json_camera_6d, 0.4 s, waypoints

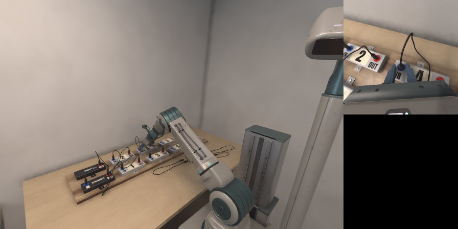R -222 238 1175, -62 64 46, 39 -27 88, 26. Base. Camera 646, 4 -95 -30
{"arm": {"position": [-0.222, 0.238, 1.175], "rotation": [-0.685, -0.724, 0.082, 0.386, -0.265, 0.883], "gripper": 0.026}, "base": [0.000, 0.000, 0.000]}

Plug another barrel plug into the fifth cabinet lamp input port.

{"arm": {"position": [-0.176, 0.157, 1.132], "rotation": [-0.686, -0.723, 0.081, 0.384, -0.266, 0.884], "gripper": 0.026}, "base": [-0.001, 0.000, 0.000]}
